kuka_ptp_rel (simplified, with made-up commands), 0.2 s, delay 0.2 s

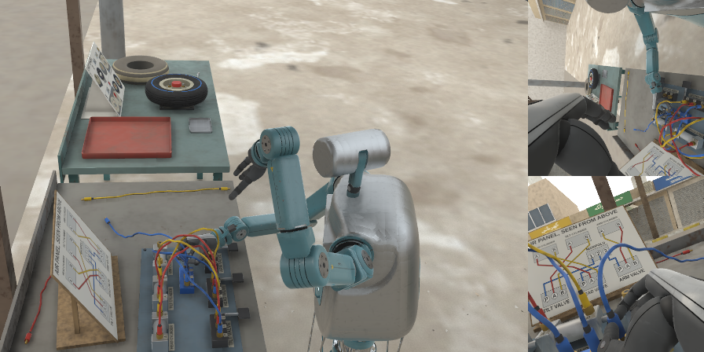R joints 37 24 -42 96 32 -24 73, 585 -7 903, 20 90 -39, 98 -15 15, 2, tips 19 35 106, 18 58 107, 7 45 62. L joints 149 54 -70 83 125 -102 -49, 387 277 1392, 58 5 -81, 0 100 6, 96, tips 15 12 123, 21 -106 124, 4 -106 125. Torso joints 264. Base. Camera 205 1564 2153, 8 -87 -49, -99 -13 7

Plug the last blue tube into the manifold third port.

R: PTP_REL {A1 -0.57, A2 -0.11, A3 -0.32, A4 -0.93, A5 -1.00, A6 2.41, A7 -1.21}
R: GRIP(0.0)
L: PTP_REL {A1 -0.05, A2 -0.04, A3 -0.03, A4 -0.08, A5 -0.04, A6 0.02, A7 -0.07}
